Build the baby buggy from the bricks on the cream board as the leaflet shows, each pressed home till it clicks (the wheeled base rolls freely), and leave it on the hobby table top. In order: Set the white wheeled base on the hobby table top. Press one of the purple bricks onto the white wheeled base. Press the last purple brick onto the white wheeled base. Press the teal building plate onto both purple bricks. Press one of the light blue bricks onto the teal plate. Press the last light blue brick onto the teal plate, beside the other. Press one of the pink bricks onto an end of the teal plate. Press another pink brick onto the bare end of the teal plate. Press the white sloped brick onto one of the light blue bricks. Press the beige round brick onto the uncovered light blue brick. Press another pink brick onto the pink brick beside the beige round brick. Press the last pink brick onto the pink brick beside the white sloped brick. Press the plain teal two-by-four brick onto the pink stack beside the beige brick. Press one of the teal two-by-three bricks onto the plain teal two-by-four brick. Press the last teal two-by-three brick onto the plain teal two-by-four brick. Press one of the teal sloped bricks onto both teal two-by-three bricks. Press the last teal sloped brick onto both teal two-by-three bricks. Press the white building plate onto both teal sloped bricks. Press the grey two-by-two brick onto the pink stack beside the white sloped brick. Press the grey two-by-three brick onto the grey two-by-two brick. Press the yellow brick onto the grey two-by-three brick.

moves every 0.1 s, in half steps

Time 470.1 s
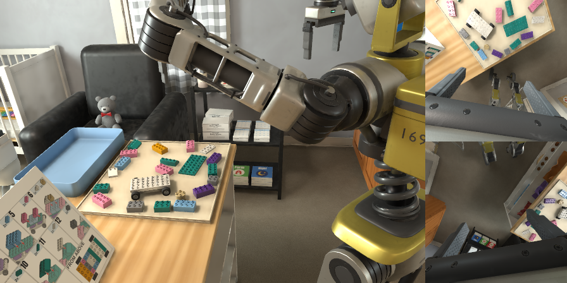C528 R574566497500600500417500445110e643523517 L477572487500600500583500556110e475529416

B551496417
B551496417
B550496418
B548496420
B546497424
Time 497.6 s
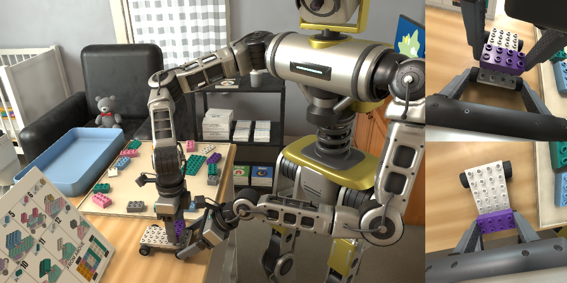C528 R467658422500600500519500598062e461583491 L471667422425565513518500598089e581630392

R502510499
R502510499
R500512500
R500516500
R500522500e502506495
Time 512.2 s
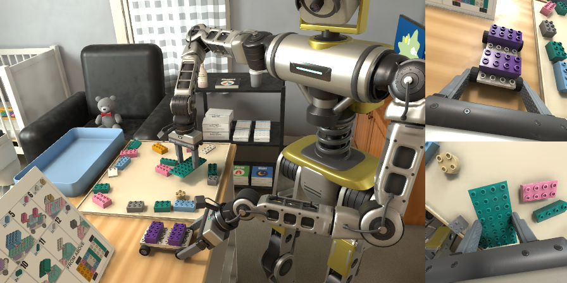C528 R469657501500600500423500563056e486564563 L471667422425565513518500598089e581630392

R485488390500548500500
R485488388500548500500e423522418
R487488388498548501500
R485486390498548501500
R488490392500548500500
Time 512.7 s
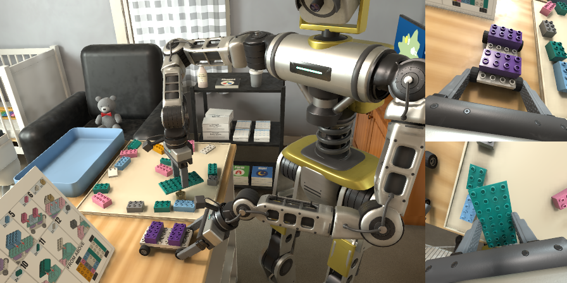C528 R466653471500600500457500590056e467570541 L471667422425565513518500598089e581630392

R485488390500548500500
R485488388500550500500
R485488388498550501500
R487490390498548501500
R487492394500544500500
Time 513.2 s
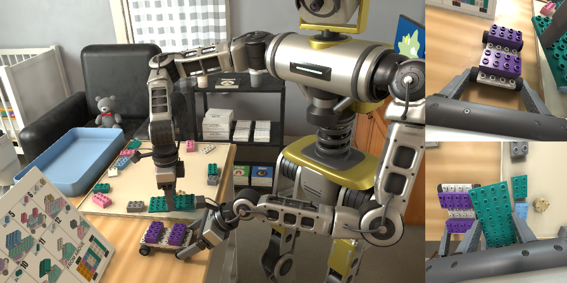C528 R462650442500600500500500600056e458575514 L471667422425565513518500598089e581630392

R487506407500538500500
R490518425498532501500
R496518459498520501500
hold
R500500500
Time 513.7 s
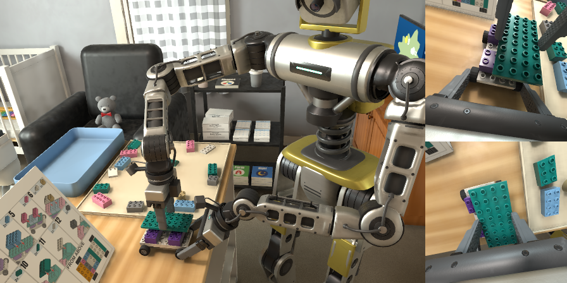C528 R460653429500600500520500598056e459579498 L471667422425565513518500598089e581630392

hold
R499500496
R495504481
R492508467
R495508474
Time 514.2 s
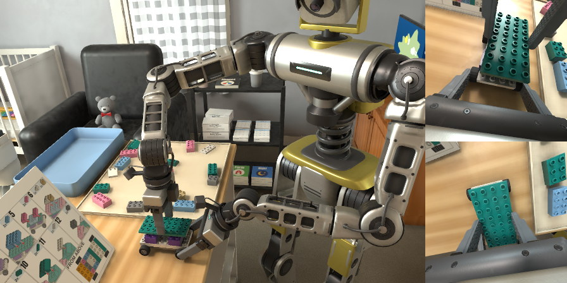C528 R459654424500600500519500598056e459579495 L471667422425565513518500598089e581630392

R497506491501502502500
R498506501
R500508500500500500500
R500518500
R500530500
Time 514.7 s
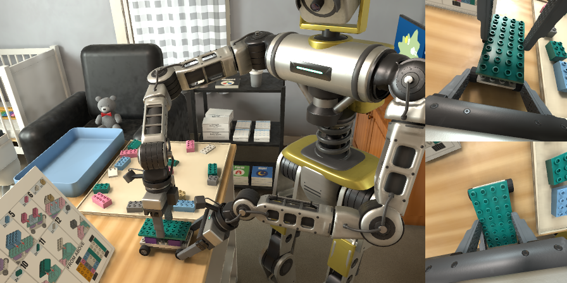C528 R459655424500600500520500598056e460580493 L471667421425565513518500598089e581630392

R498538501
R498546501e505514496
Re504512494
R499542503
R497502497 L497504499
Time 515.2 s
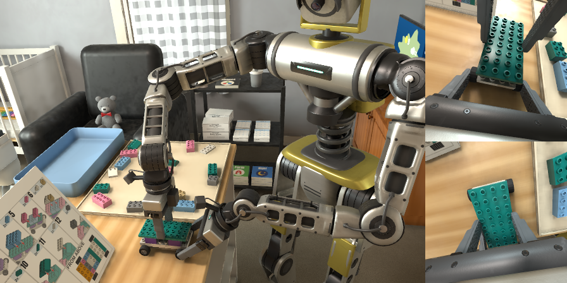C528 R459656424500600500520500598056e460580492 L471667421425565513518500598089e581630392

hold
hold
hold
hold
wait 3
R499502498500500500513
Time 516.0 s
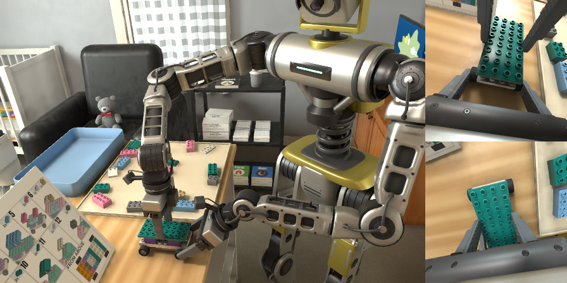C528 R459656423500600500519500598056e460580492 L471667421425564513518500598089e581630392

hold
R500504500
hold
R499498503
R496482508
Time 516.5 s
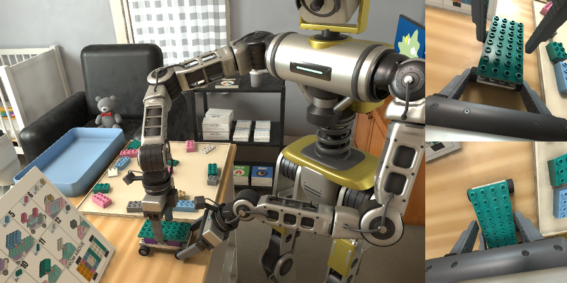C528 R459656424500600500519500598069e460580492 L471667421425564513518500598089e581630392

R492468518500496500500
R480476539500484500500
R469494560500474500476
R459504579500466500500
R456506589500464500500
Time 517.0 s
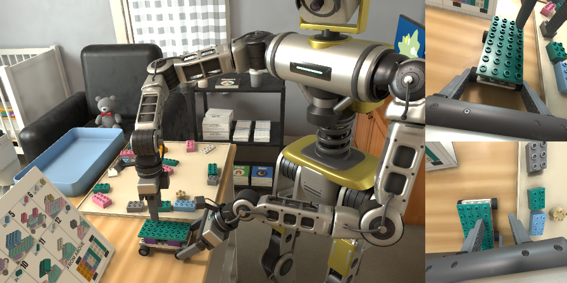C528 R451653438500600500499500600045e458577505 L471667421425564513518500598089e581630392

R455506591500464500500
R455508593502462499500
R453508592502462499500
R453508592500462500500
R453506592500464500500
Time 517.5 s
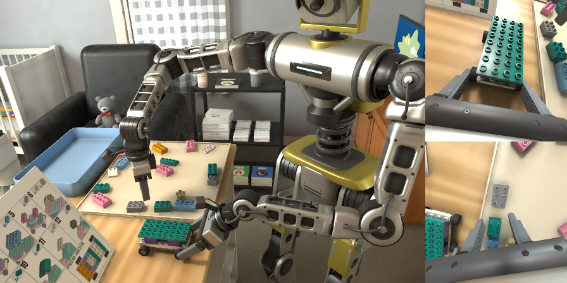C528 R439654463500600500465500594045e461574525 L471667421425564513518500598089e581630392

R453506592500464500500e519486559
R453506592500462500500e519484551
R453508592500462500500
R455508591500462500500
R455508593500462500500
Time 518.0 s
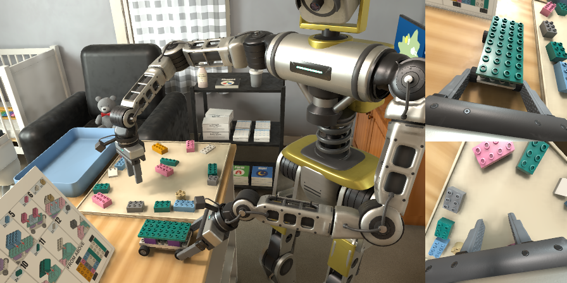C528 R426656487500600500436500577045e466571538 L471667421425564513518500598089e581630392

R455506591500462500500
R453506592500462500500
R453506592500462500500
R453508592503462501500
R454508589501462502500
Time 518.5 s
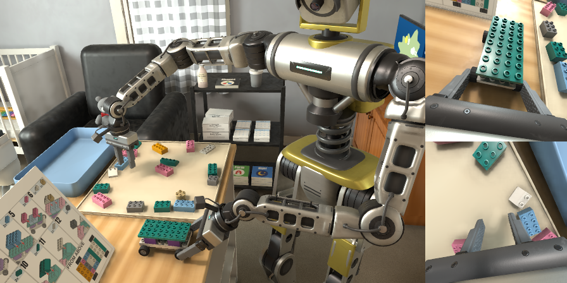C528 R414658512500600500414500551045e469571544 L471667421425564513518500598089e581630392

R456506589500464500500
R461506578500468500500
R469506560500474500500
R483502534501484502500
R494500513
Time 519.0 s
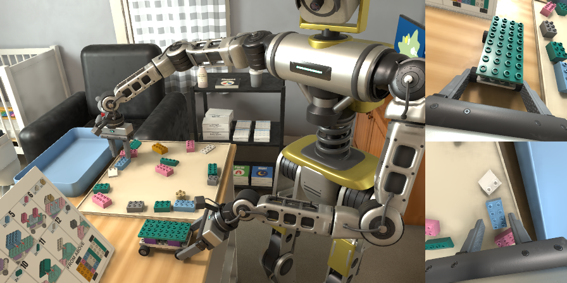C528 R406659527500600500405500531045e469573544 L471667421425564513518500598089e581630392

hold
hold
R497518497
R497536497
R497540499501500497500
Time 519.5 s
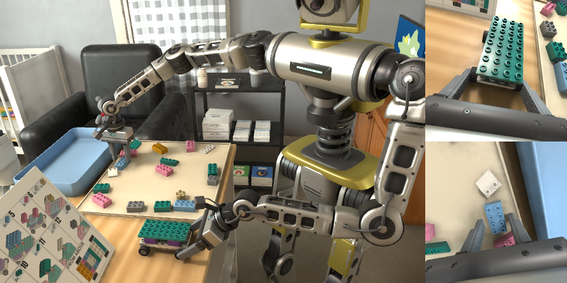C528 R406664527500600500405500531045e468575542 L471667421425564513518500598089e581630392

R498534501
R499520498500500500500
R500508500
hold
hold
R500500500500500500460
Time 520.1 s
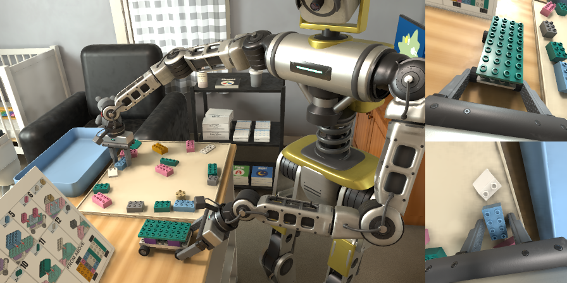C528 R406667527500600500405500531045e467578539 L471667421425564513518500598089e581630392

R500500500500500500460
R500500500500500500463
hold
R500496500
R500476500
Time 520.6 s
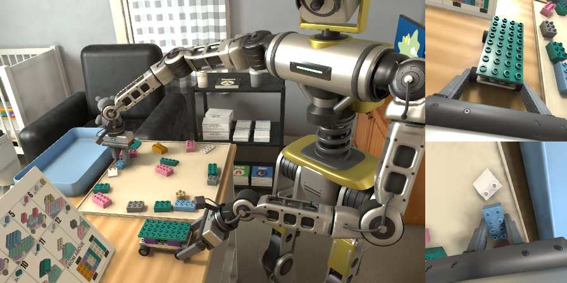C528 R406666527500600500405500531030e467577539 L471667421425564513518500598089e581630392

R502456495
R516454469
R531468440500498500500e510470522
R543482420500496500500e505478513
R548490410
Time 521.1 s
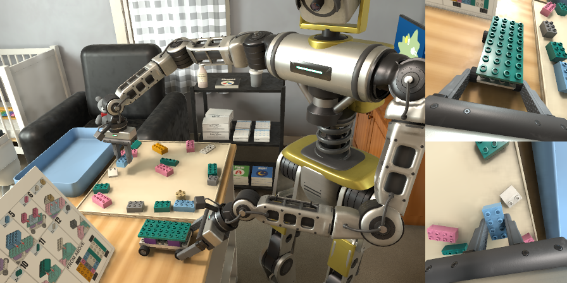C528 R413658514500600500404500529030e470571545 L471667421425564513518500598089e581630392

R551492407499498498500
R550492405499496498500
R550492405
R551492407500498500500
R551492407500496500500
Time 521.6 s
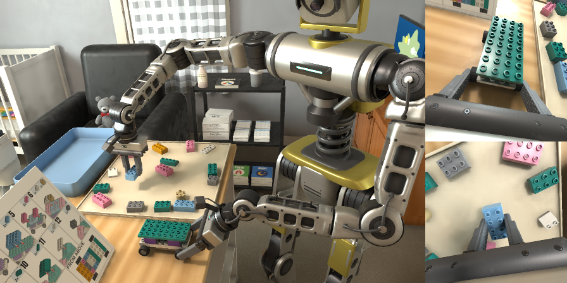C528 R427655489500600500404500527030e468571542 L471667421425564513518500598089e581630392

R549494407
R548494406499498498500e477502455
R550492405499496498500
R551492407
R551492407500498500500
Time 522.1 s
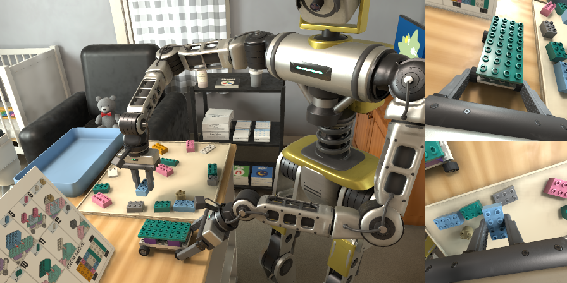C528 R440653464500600500403500524030e462572529 L471667421425564513518500598089e581630392

R549492407500498500500
R551492407500496500500
R551494407
R550494405498496501500
R548494406e494504415
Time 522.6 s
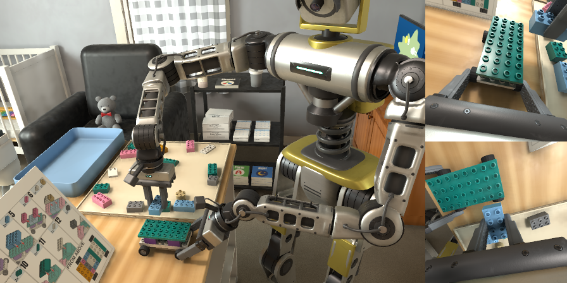C528 R454651439500600500402500521030e458575510 L471667421425564513518500598089e581630392

R548496410
R543504420500498500500
R536510436
R520508463499498498500
hold
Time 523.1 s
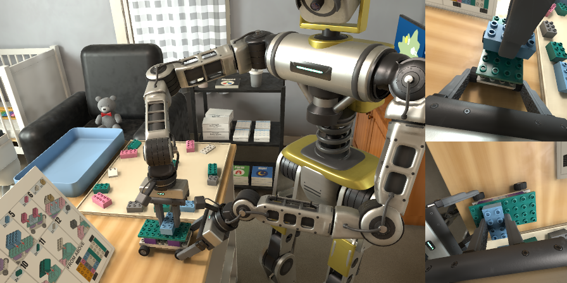C528 R463652423501600501402500520030e459578492 L471667421425564513518500598089e581630392

hold
hold
R499504498
R499510498
R499510498
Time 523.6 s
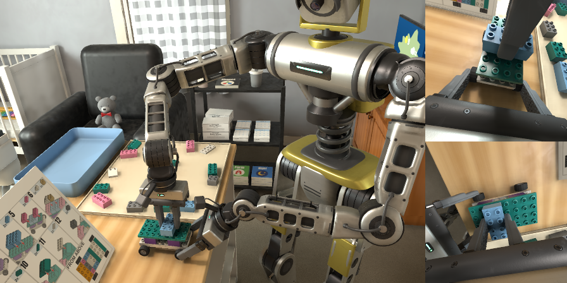C528 R463653423501600500402501519030e459578492 L471667421425564513518500598089e581630392

R499510498499500503500
R500512500
R500516500500500500500
R500524500
R500532500
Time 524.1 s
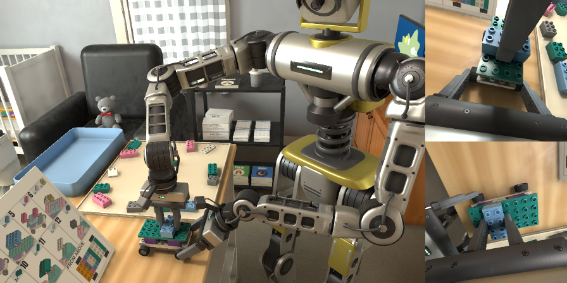C528 R463655423500600500402500520030e460579491 L471667421425564513518500598089e581630392

R500532500
hold
hold
R500514500
R500504500
R500500500
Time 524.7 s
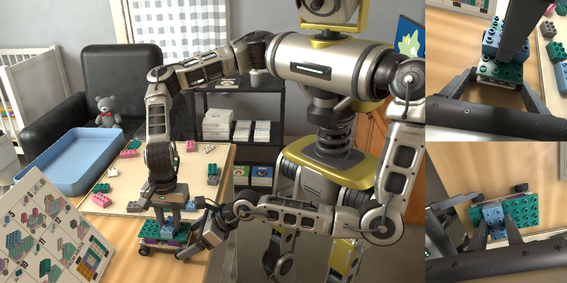C528 R463655423500600500402500519030e460579491 L471667421425564513518500598089e581630392

R500500500500500500514
hold
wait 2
R499498503
R501490515
R505482530
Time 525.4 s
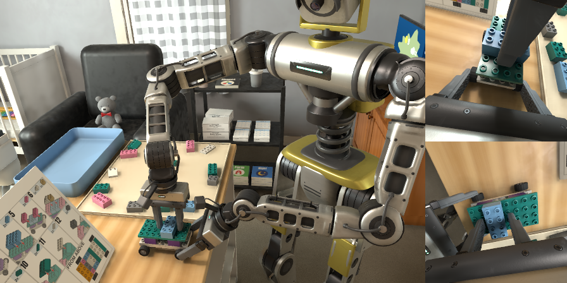C528 R463654424500600500402500519044e459578493 L471667421425564513518500598089e581630392

R509484552
R511494571500500500519
R513510582
R515520586500498500500
R515524586
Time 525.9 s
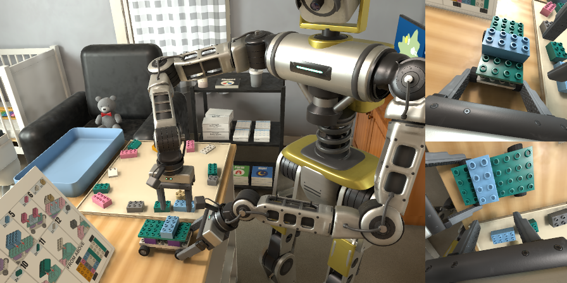C528 R466654442499600500402499519063e458577511 L471667421425564513518500598089e581630392

R514524584
R512522572501498497500
R509518559
R504510533
R502504512
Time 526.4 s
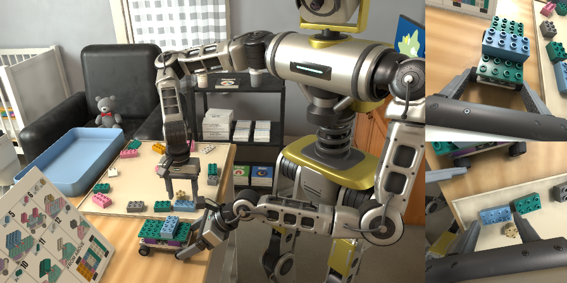C528 R469659459500600500402500518063e461577526 L471667421425564513518500598089e581630392

hold
hold
R500512500e497498492
R500524500
R499524498
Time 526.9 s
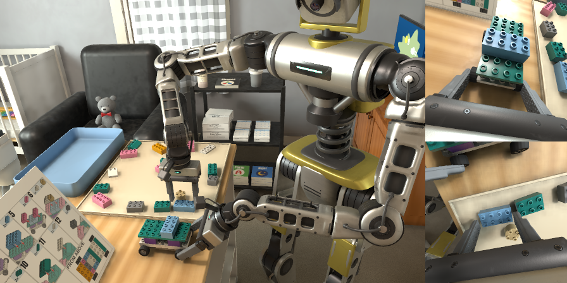C528 R469662459500600500402500518063e461577525 L471667421425564513518500598089e581630392

R502516499
R500510500
R498506501501500502460
R497502499501500502460
R500500500500500500490
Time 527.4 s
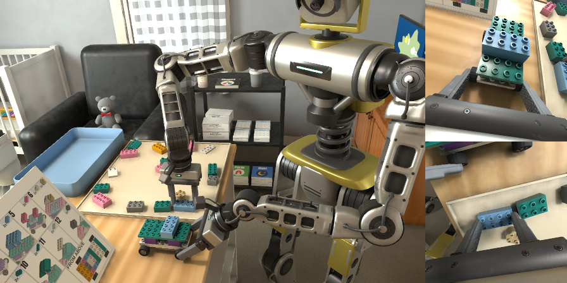C528 R469664459500600501402500518056e461578524 L471667421425564513518500598089e581630392

R500500500500500500490
R500496500498500501490
R499478498
R496456495500504500500
R492448484502522499500
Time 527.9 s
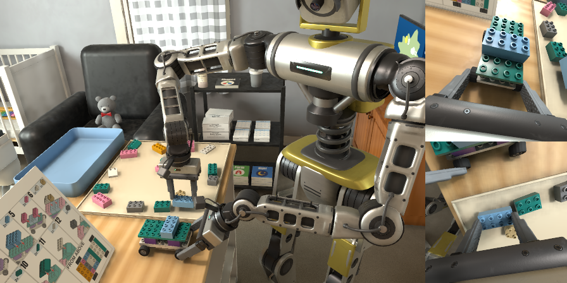C528 R469657458500600500402500521056e461576525 L471667421425564513518500598089e581630392

R488450474502542499500
R487456464500556500500
R483460459500562500500
R483464459500564500500
R484466461500562500500e492490471
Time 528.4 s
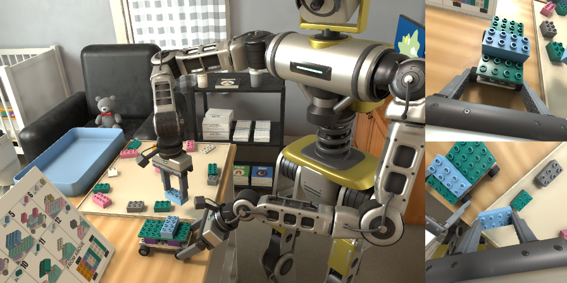C528 R465646449500600500426500567056e459574519 L471667421425564513518500598089e581630392

R482470458500560500500e491490465
R478474451500560500500e492494456
R479486448500560500500e494498453
R479496448500562500500
R478504446498564501500
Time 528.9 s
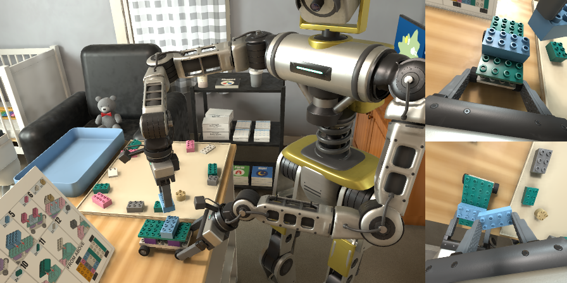C528 R459642435500600500474500597056e457573508 L471667421425564513518500598089e581630392

R477504444498564501500
R478508446500562500500
R480508450500558500500
R486506469501536502500
R494502489501514502500
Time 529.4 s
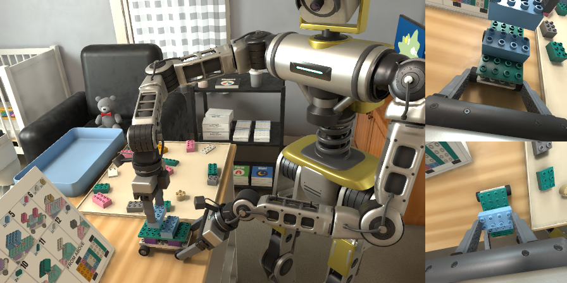C528 R455643424500600500519500598056e458576495 L471667421425564513518500598089e581630392

hold
hold
hold
hold
R500520500
R500536500
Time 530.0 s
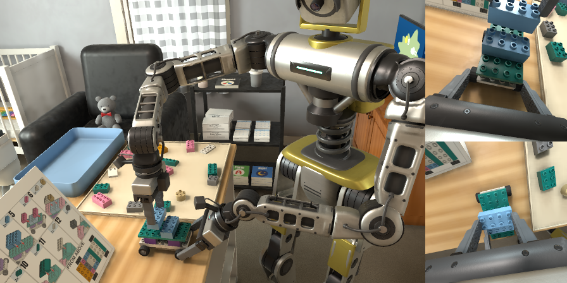C528 R455646424500600501519499598056e458576495 L471667421425564513518500598089e581630392

R500534500
R500520500
R502512499
R502510499
R500514500
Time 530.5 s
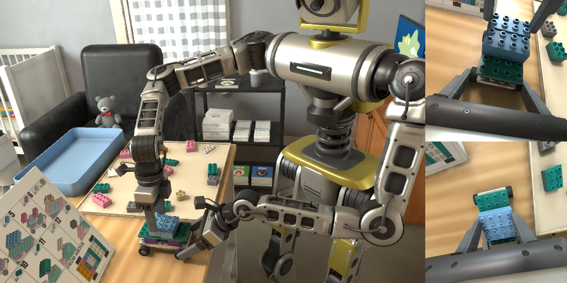C528 R455650424500600500519500598056e459579494 L471667421425564513518500598089e581630392

R500520500
R500528500
R500534500
R500532500499500498500
hold
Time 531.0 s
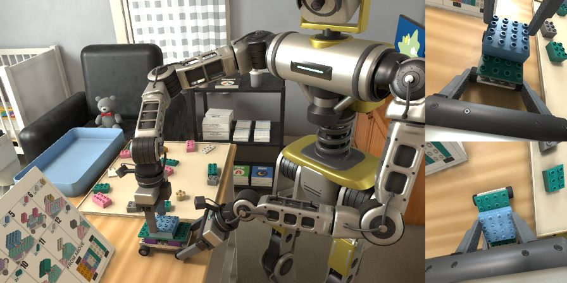C528 R455651424500600500519500598057e459580494 L471667421424564513518500598089e581630392

hold
R500516500
R500504500
R500500500
R500500500500500500513
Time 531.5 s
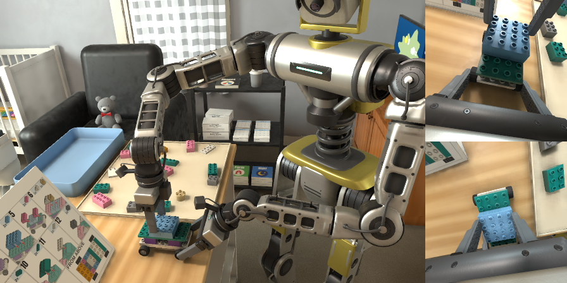C528 R455651424500600500519500598056e459580494 L471667421425564513518500598089e581630392

hold
hold
hold
R501498502500500500508
R501486515
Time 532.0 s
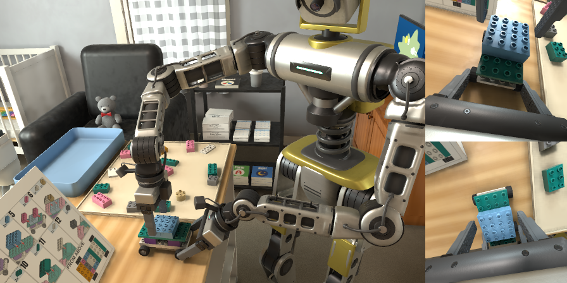C528 R455651425500600500519500598077e459580494 L471667421425564513518500598089e581630392

R502474533500498500500
R504478564499496498500
R508490591499494498500
R511500607500494500500
R513506610500494500500
